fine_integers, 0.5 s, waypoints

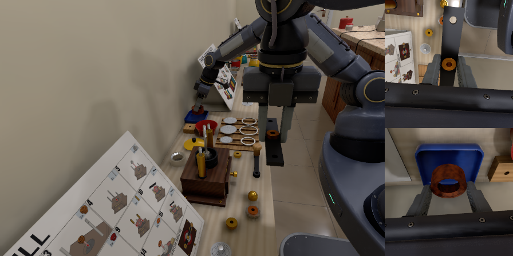R 642 -368 870, 40 3 -91, -7 100 0, 56. L 355 167 1062, 0 0 -100, -100 -1 0, 26. Base. Camera 394 531 1285, 26 -83 -50, -96 -25 -9
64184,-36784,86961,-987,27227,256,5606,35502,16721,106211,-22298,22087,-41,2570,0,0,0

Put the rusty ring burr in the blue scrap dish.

64184,-36534,83952,-992,27227,266,4600,35506,16710,106279,-22297,22087,-42,1470,-7,0,0
